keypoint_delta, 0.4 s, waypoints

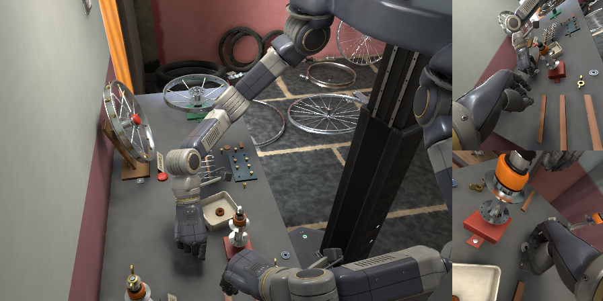R -70 776 525, 0 100 0, 18 0 -98, 11, tips 17 27 107, 18 63 108, 6 44 64, -10 42 58, -22 41 52. L 42 661 367, -11 98 13, 63 18 -75, 5, tips 15 -41 124, 21 -72 126, 4 -50 125, -13 -51 121, -27 -53 109. Base. Camera 1617, 0 64 77, 100 0 0

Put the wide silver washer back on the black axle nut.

R502476500501500495499500504t498501499i501497499m500500500r500500500l501499500 L500499500497500505504502498t500500500i500510500m500500500r500500500l500500500 B500500500
